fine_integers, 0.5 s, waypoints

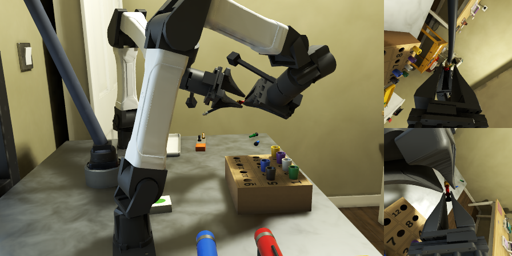R 368 -37 192, -6 87 -50, 50 45 73, 13. L 354 -17 190, 93 -18 -32, 36 36 86, 27. Camera 65 -876 340, 18 95 -24, 98 -19 -3
36782,-3736,19240,-6113,-24046,-13659,1257,35360,-1665,19022,11928,15408,6364,2690

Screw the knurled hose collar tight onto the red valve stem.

36775,-3731,19250,-6116,-24049,-13657,240,35507,-852,18769,12175,20444,-3653,2690
